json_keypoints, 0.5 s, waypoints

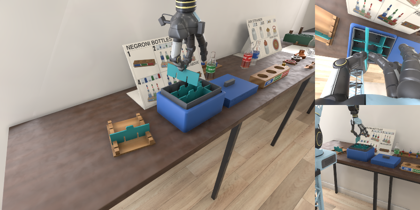R 710 38 229, 9 -11 -99, 22 -97 12, 0, tips 0 -12 175, 30 95 176, 0 9 177, -30 95 176. Camera 281 448 452, 69 -46 -56, -57 -82 -3
{"arm": {"points": [700.3, 50.5, 348.4, 708.3, 47.4, 228.3, 712.7, 28.1, 230.7], "thumb": [0.0, -11.7, 174.7], "index": [30.3, 95.0, 176.1], "middle": [0.0, 8.5, 177.4], "ring": [-30.3, 94.7, 176.0]}}

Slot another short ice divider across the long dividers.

{"arm": {"points": [686.2, 12.3, 322.3, 694.4, 7.5, 202.3, 694.8, -12.3, 204.7], "thumb": [0.0, 12.0, 161.5], "index": [30.3, 95.1, 176.0], "middle": [0.0, -29.5, 153.5], "ring": [-30.3, 94.8, 176.5]}}
